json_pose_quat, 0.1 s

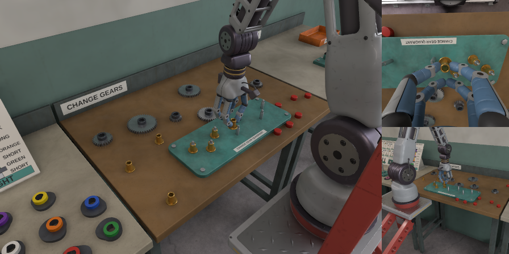R 627 -62 89, 0 1 -100, -2 100 1, 13, tips 18 -14 147, 18 15 146, -18 8 144, -18 -6 144. Base. Camera 169 477 608, 60 -50 -62, -64 -76 0
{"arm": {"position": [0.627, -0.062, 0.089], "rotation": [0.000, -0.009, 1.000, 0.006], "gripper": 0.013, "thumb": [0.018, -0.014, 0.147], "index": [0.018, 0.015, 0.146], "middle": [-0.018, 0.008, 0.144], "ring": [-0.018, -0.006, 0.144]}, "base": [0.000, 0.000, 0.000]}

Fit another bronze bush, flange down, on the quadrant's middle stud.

{"arm": {"position": [0.630, -0.089, 0.085], "rotation": [0.004, -0.010, 1.000, 0.001], "gripper": 0.000, "thumb": [0.018, -0.008, 0.144], "index": [0.018, 0.006, 0.143], "middle": [-0.018, 0.007, 0.143], "ring": [-0.018, -0.005, 0.144]}}
